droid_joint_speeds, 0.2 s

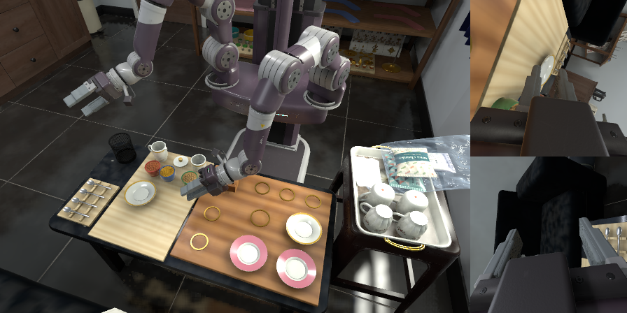R joints 39 2 34 116 0 -43 59, 447 -498 317, 73 -59 -34, -54 -21 -81, 85. L joints -26 43 38 85 -39 -51 100, 500 -142 101, 46 -76 -46, 24 -39 89, 23. Torso joints 365. Base. Camera 937 179 822, -64 -23 -73, -33 94 -1

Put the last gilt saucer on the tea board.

[0.00, 0.00, 0.00, 0.00, 0.00, 0.00, 0.00, 0.10, -0.26, 0.58, -0.39, -0.59, -0.67, 0.14, 0.46, 0.75, 0.000, 0.000, 0.000, 0.00]
